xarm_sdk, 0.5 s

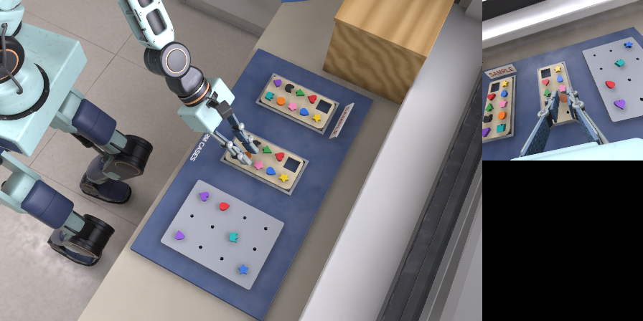R 530 69 66, 60 -8 -79, -14 -99 0, 19. Camera 672 -401 1098, -13 39 -91, 94 35 2
arm.set_servo_cartesian([529.6, 68.5, 65.9, -179.9, -37.5, -8.0])
arm.set_gripper_position(115)

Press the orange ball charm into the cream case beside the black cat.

arm.set_servo_cartesian([528.5, 68.3, 61.4, -179.9, -37.4, -8.1])
arm.set_gripper_position(0)
